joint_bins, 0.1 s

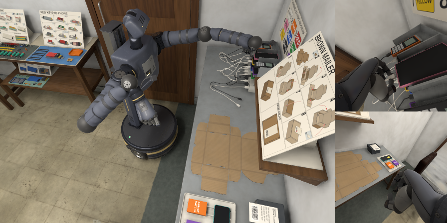R joints 82 86 -38 125 -101 104 -98, 418 -399 1041, 24 24 -94, 71 -70 0, 13, tips 17 28 106, 17 67 108, 6 43 74, -10 40 66, -22 39 60. L joints 106 14 -120 26 -101 109 -65, 675 382 949, 6 12 -99, 39 -92 -8, 0, tips 17 -36 105, 19 -56 107, 7 -45 63, -11 -43 56, -22 -41 51. Torso joints 521. Base. Camera 768 -863 1804, -34 54 -77, 88 46 -6

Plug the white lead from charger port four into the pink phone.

128 128 128 128 128 128 128 34 128 128 128 128 128 128 128 128 128 128 128 128 128 128 128 126 125 128 122 128 127 125 0 128 128 128 128 128 128 128 128 128 128 128 128 128 128 128 128 128 128 128
